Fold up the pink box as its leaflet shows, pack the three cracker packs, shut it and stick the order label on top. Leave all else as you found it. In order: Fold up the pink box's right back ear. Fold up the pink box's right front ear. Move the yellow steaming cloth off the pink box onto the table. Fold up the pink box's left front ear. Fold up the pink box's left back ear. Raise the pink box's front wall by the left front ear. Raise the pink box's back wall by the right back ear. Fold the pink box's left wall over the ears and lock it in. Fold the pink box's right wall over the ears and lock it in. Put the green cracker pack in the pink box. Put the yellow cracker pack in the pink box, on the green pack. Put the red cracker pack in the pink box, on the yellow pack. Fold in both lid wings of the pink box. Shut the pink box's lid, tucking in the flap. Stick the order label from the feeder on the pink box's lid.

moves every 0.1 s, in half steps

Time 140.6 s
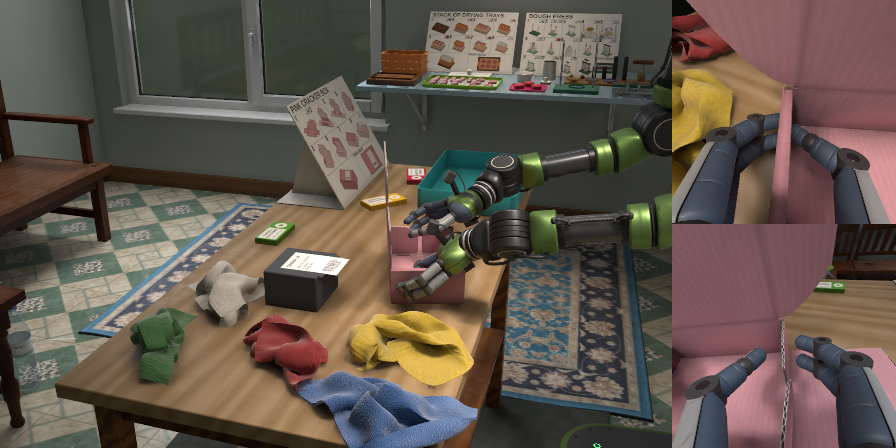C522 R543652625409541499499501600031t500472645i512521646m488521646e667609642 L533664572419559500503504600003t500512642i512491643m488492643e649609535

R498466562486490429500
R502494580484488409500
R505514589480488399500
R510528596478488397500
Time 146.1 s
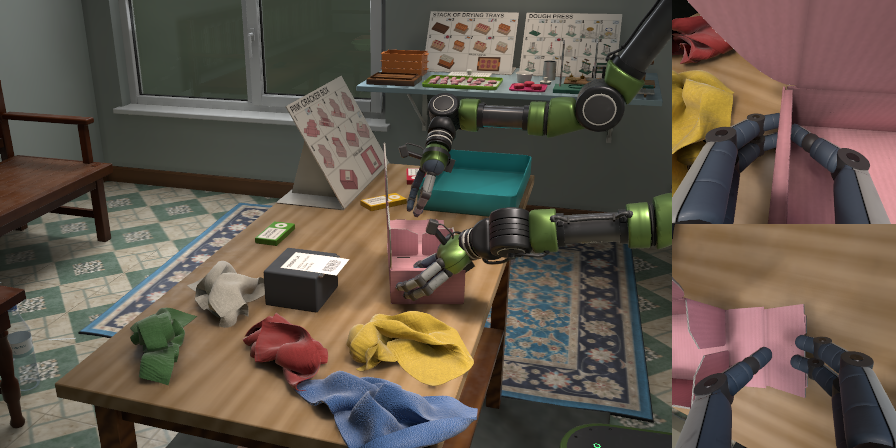C522 R548655657466592481498519598022t500478646i512521646m488514645e637599657 L533664572419559498503506600003t500512642i512491643m488492643e649609535

R545670517467494480500m500506501
R542642494m500506501
R538606466
R537588445487500480500
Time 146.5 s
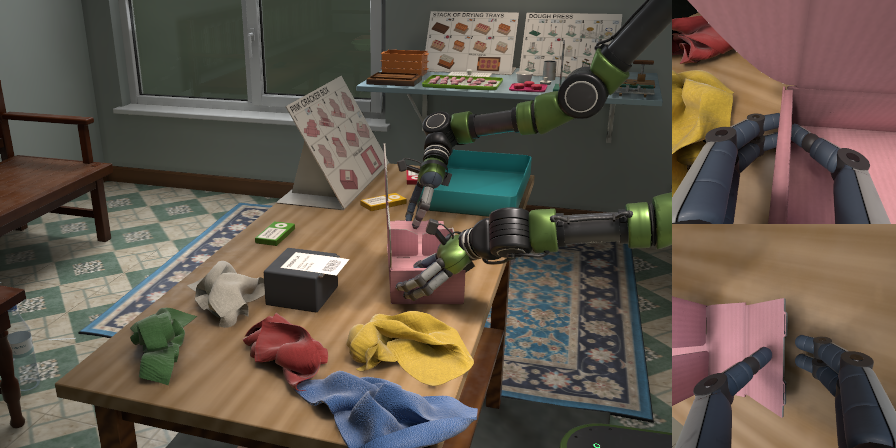C522 R547665660465589472494528596025t500478646i512521646m488520647e630594663 L533664572419559498503506600003t500512642i512491643m488492643e649609535

R536576440490500480500
R532564449492500481500m500501500
R526544460495500484500
R520522465499502484500
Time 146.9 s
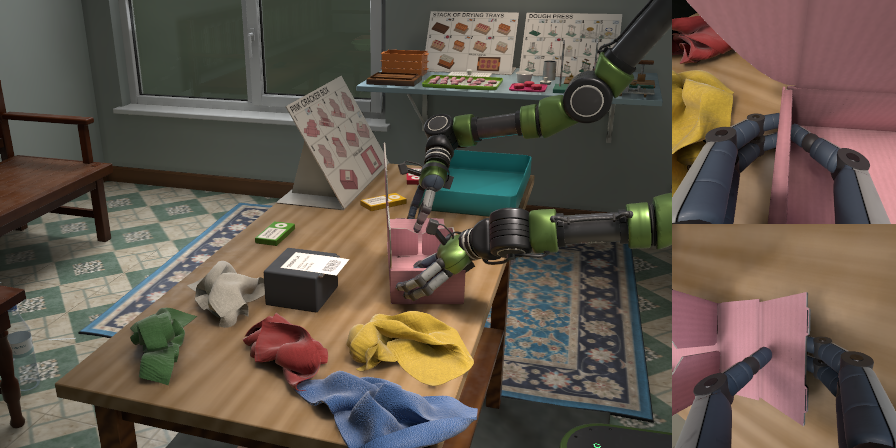C522 R547664655466589471495529596025t500478646i512521647m488521647e632596659 L533664572419559499503506600003t500512642i512491643m488492643e649609535

R518518461498502486500
R519528456494500485500
R521554450484496485500
R525580448472492484500
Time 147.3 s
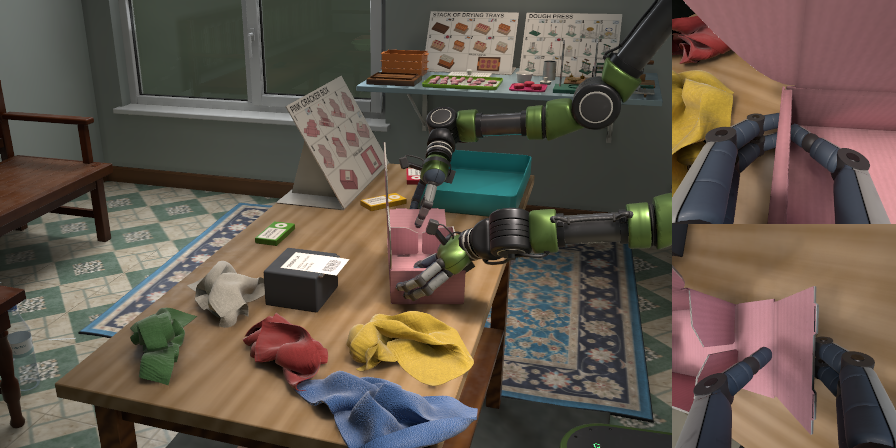C522 R548659649466590472495528596026t500478646i512522647m488521647e635598656 L533664572419559499503506600003t500512642i512491643m488492643e649609535

R527594445467492484500i500498500
R531598443469494484500
R526574437479496484500i500497499
R518540428492498484500i500496499
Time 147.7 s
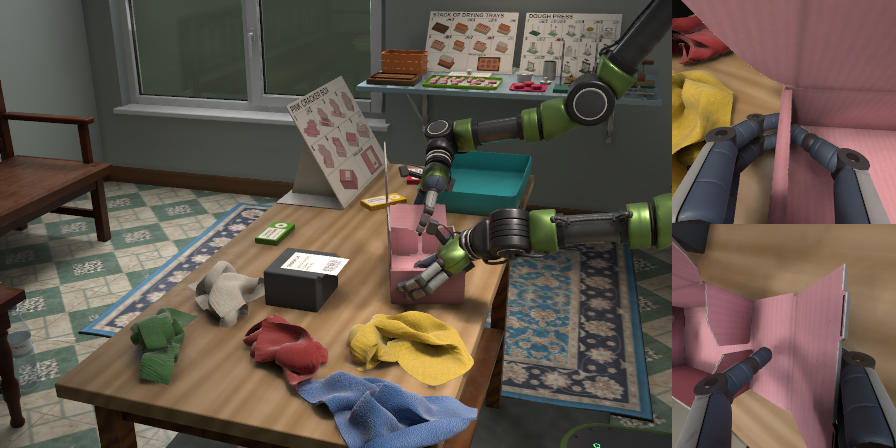C522 R547662642466585460491539592027t500478646i512524647m488521647e632597657 L533664572419559499503506600003t500512642i512491643m488492643e649609535

R510510415508502486500i500494499
R503492401524508488500
R502494403537514488500i500493498
R499502413545516491500i500493498
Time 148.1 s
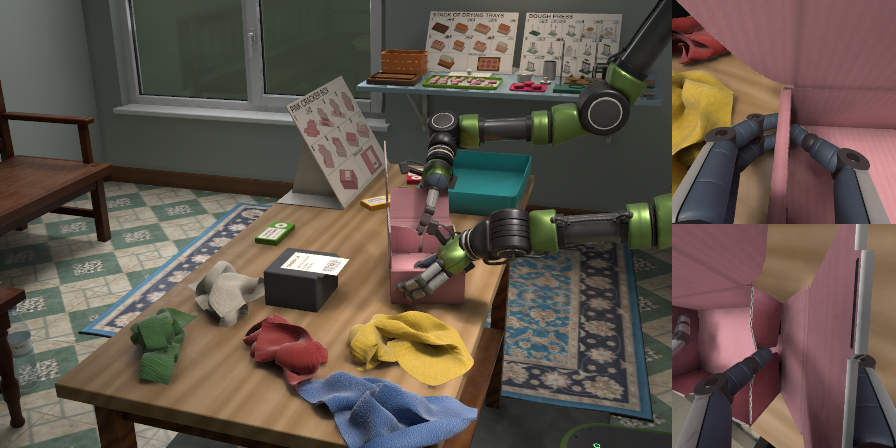C522 R546655629467589470494529595027t500478646i512524648m488521647e638601649 L533664572419559499504506600003t500512642i512491644m488493643e649609535

R500514437538514494500i500492498
Ri500492498
R501530488i500491497m500497499
R503532502
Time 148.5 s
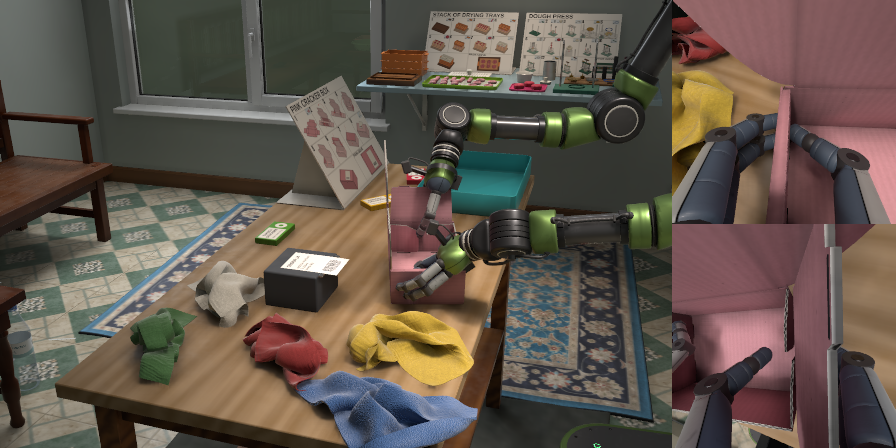C522 R545653622465593488500513599027t500478646i512523647m488523647e642603644 L533664572419559500504506600003t500512642i512491644m488493643e649609535

R503520525496500499500m500496499
R503500555488496506500i500492498
R501478584485494509500i500493498
R495458605m500500501
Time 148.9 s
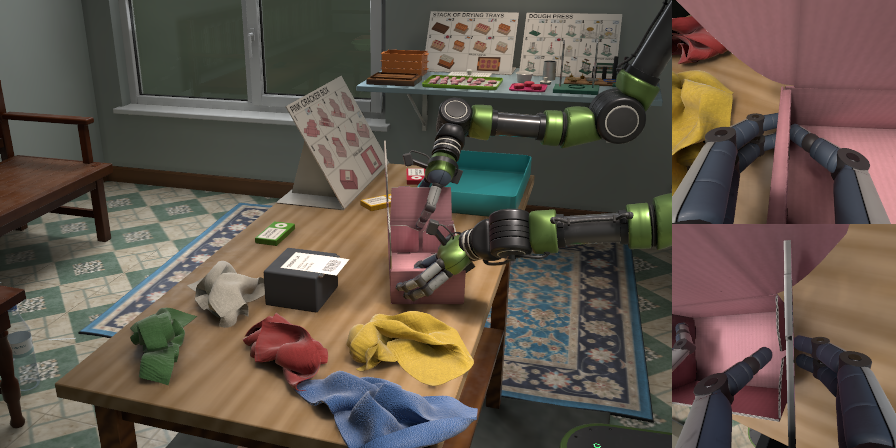C522 R546649627461591484498517599023t500478646i512517645m488520646e643603646 L533664572419559500504506600003t500512642i512491644m488493643e649609535

R491450614493498500500i500497499m500501500
R489454620i500499500
R488474617i500503501
R489496610497500490500i500505501
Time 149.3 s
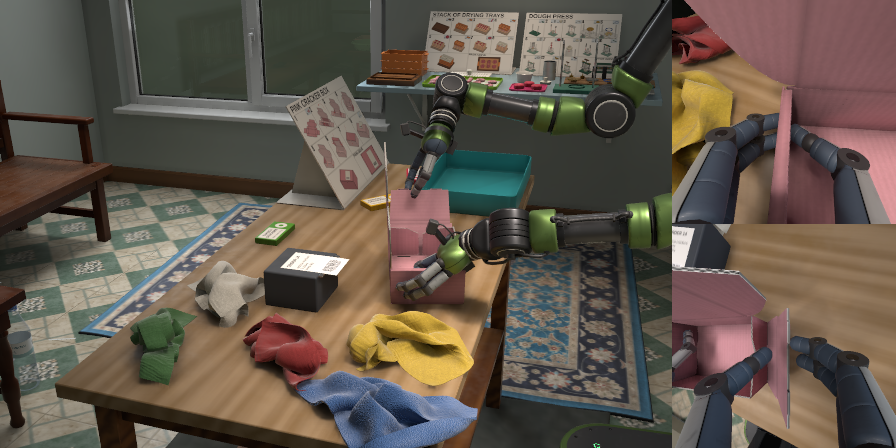C522 R544637645459589482497519598022t500478646i512515645m488521646e640601652 L533664572419559499503506600003t500512642i512491643m488492643e649609535

R491514587i500505501
Ri500504501
hold
hold
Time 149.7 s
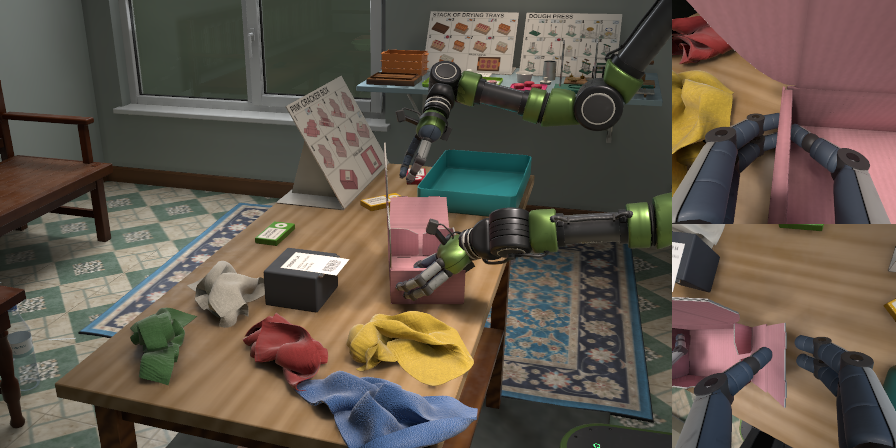C522 R543634655459589482497519598025t500478646i512520646m488521646e637599656 L533664572419559499503506600003t500512642i512491643m488492643e649609535

hold
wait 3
R502542501
R503544500
hold
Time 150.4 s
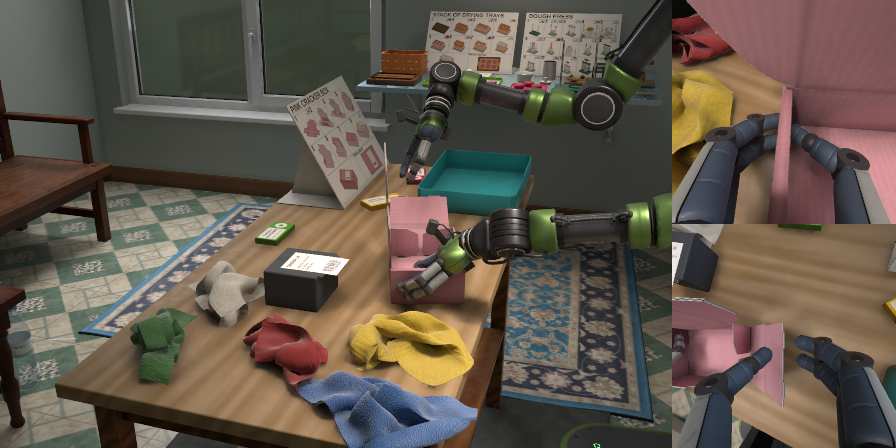C522 R543634656459589482497518598025t500478646i512521646m488521646e637599656 L533664572419559499503506600003t500512642i512491643m488492643e649609535

hold
hold
R502544504
R505556524493500492500t500491499i500509500m500509500
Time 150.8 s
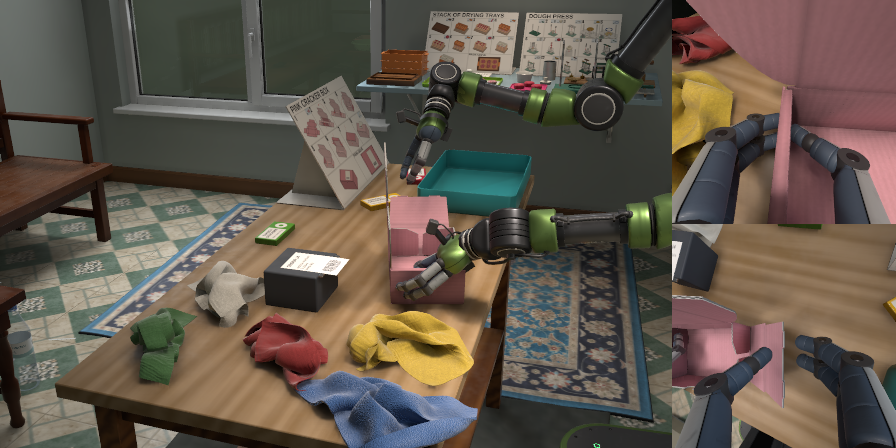C522 R543634656459589482497518598025t500478646i512521646m488521646e637599656 L533664572419559499503506600003t500512642i512491643m488492643e649609535

R509574545490498493500
R511588564488498493500t500492500
R515602569488498493500
R517634556
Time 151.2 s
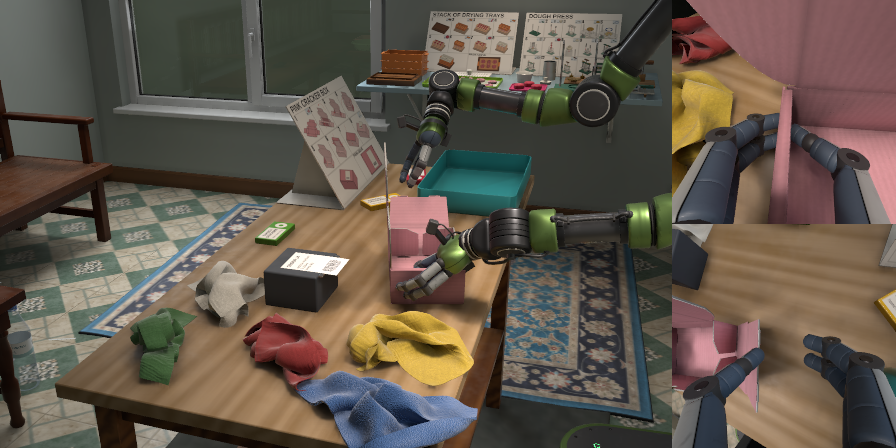C522 R544641665458588479495521598043t500469646i512529646m488529646e636598660 L533664572419559499503506600003t500512642i512491643m488492643e649609535

R520662530490500493500
R517660488489498494500
R515640448486498495500
R511604417482496494500
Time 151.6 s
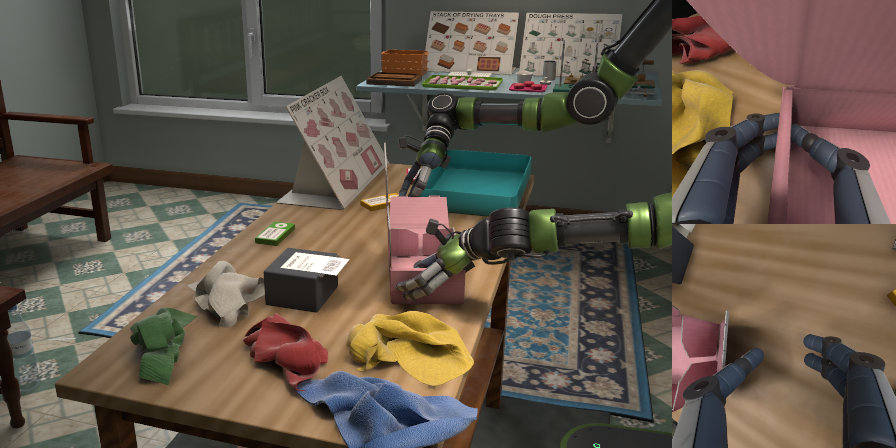C522 R544654664454586476493523597043t500469646i512530646m488530646e635597662 L533664572419559499503506600003t500512642i512491643m488492643e649609535

R508576400479494494500
R506548391475490496500
R504534387470488497500
R502536386467484497500
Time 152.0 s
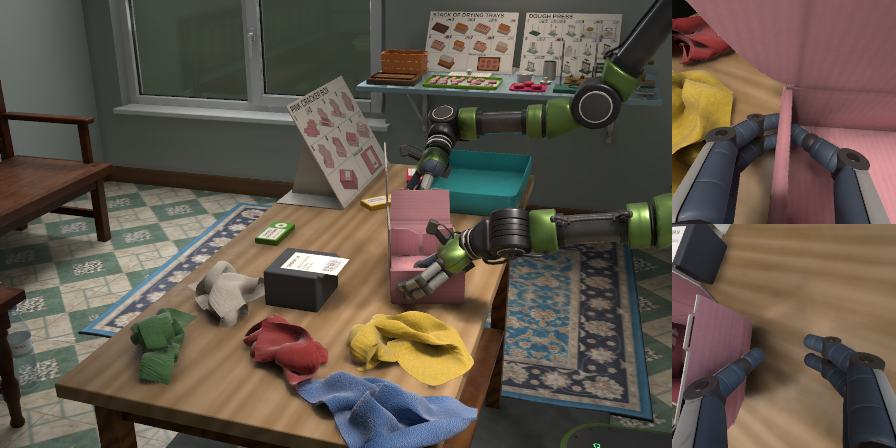C522 R542653649452581466487532594043t500469646i512530646m488530646e636599658 L533664572419559499503506600003t500512642i512491643m488492643e649609535

R503548384464484495500
R505560388468484496500
R506570396475488493500
R507574409488494493500
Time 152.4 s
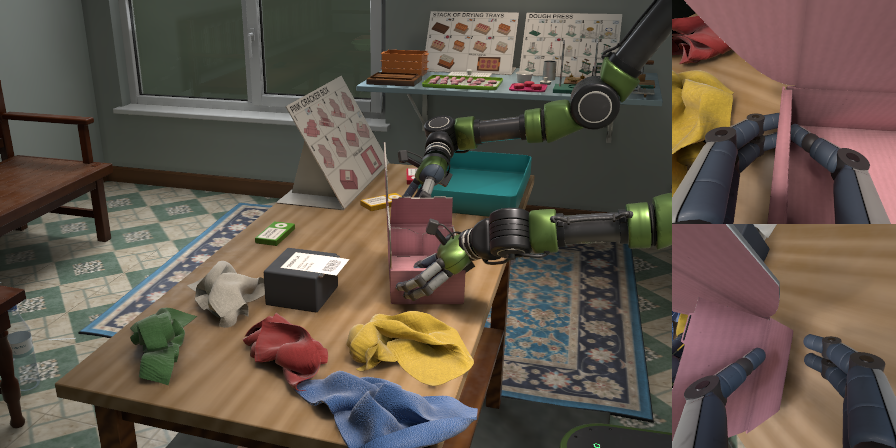C522 R540651633451573452478543588038t500474645i512530646m488530646e634598655 L533664572419559499503506600003t500512642i512491644m488492643e649609535

R509574423499502492500t500498500
R510574432513510490500t500490502
R509570442526518490500t500482504
R509568452536524490500t500475506
